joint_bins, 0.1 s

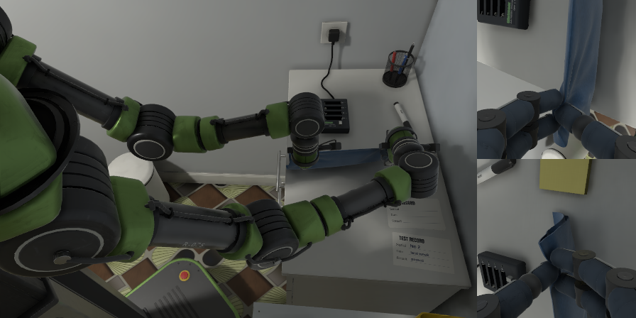R joints 17 32 60 69 -66 98, 758 -262 680, 38 37 -85, -56 -64 -53, 0, tips 0 -7 146, 12 4 147, -12 5 147. L joints -40 36 66 4 -100 88, 592 -113 685, 41 42 -81, -54 -61 -59, 0, tips 0 7 145, 12 -4 147, -12 -4 147. Torso joints 739. Camera 147 -516 1480, 30 51 -81, 77 -62 -11

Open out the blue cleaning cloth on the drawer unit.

127 128 128 136 131 125 0 128 128 128 128 128 128 128 128 128 129 129 128 120 127 125 0 128 128 128 128 128 128 128 128 128 128
